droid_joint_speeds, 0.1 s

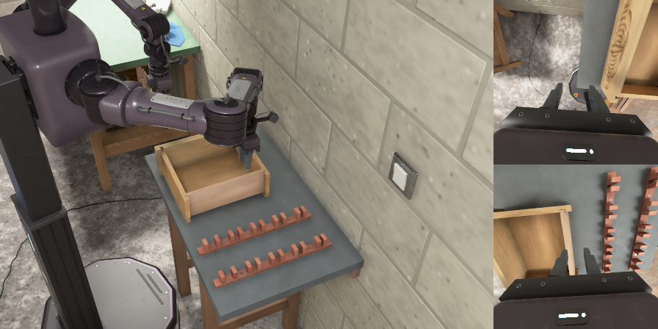R joints 94 59 -108 106 -76 -2 -30, 443 -282 193, -1 0 -100, -22 -98 0, 30. L joints 103 33 -119 116 -66 1 -23, 397 121 196, 0 0 -100, -22 -98 0, 50. Torso joints 847. Base. Camera -290 -1264 1286, 45 59 -67, 80 -60 0

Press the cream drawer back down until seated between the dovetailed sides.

[-0.27, -0.52, -0.03, -0.66, 0.25, 0.00, -0.12, 0.73, 0.00, 0.00, 0.00, 0.00, 0.00, 0.00, 0.00, 0.55, 0.000, 0.000, 0.000, 0.00]
